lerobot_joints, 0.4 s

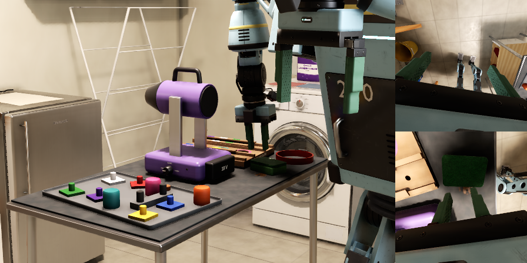R joints 27 130 -109 134 45 -3 14, -54 -511 83, -9 6 -99, -33 94 9, 36. L joints 109 33 -67 83 -90 115 -130, 526 215 360, 0 0 -100, 0 -100 0, 110. Torso joints 483. Base. Camera 1165 781 483, -60 -78 -20, -79 61 0
{"right_j1.pos": 26.7, "right_j2.pos": 130.5, "right_j3.pos": -109.3, "right_j4.pos": 134.2, "right_j5.pos": 44.7, "right_j6.pos": -2.9, "right_j7.pos": 13.6, "right_grip.pos": 33, "left_j1.pos": 109.1, "left_j2.pos": 33.1, "left_j3.pos": -67.3, "left_j4.pos": 82.9, "left_j5.pos": -90.2, "left_j6.pos": 114.7, "left_j7.pos": -129.6, "left_grip.pos": 100, "t1.pos": 483.3, "forward.pos": 0.0, "left.pos": 0.0, "turn_left.pos": 0.0}

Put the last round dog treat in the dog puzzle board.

{"right_j1.pos": 10.3, "right_j2.pos": 125.6, "right_j3.pos": -81.4, "right_j4.pos": 141.2, "right_j5.pos": 59.0, "right_j6.pos": -11.3, "right_j7.pos": 17.3, "right_grip.pos": 33, "left_j1.pos": 109.1, "left_j2.pos": 33.1, "left_j3.pos": -67.2, "left_j4.pos": 82.9, "left_j5.pos": -90.2, "left_j6.pos": 114.7, "left_j7.pos": -129.6, "left_grip.pos": 100, "t1.pos": 483.4, "forward.pos": 0.0, "left.pos": 0.1, "turn_left.pos": 0.0}
